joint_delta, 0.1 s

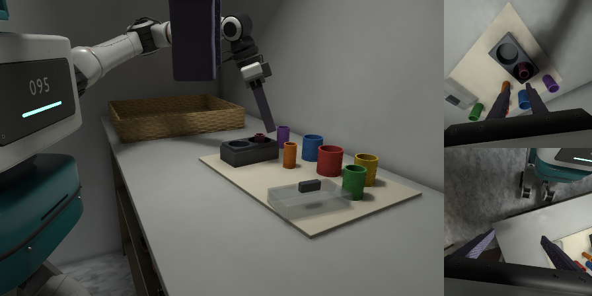R joints 154 29 -124 85 -38 101 -136, 399 -187 1084, 0 0 -100, 0 100 0, 128. L joints 129 64 -121 100 97 -75 30, 526 366 887, 34 -2 -94, 5 100 0, 43. Torso joints 198. Base. Camera 420 -449 1094, -2 95 -31, 100 2 -1

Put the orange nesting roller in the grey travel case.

L477421496450521532521500 B500500500
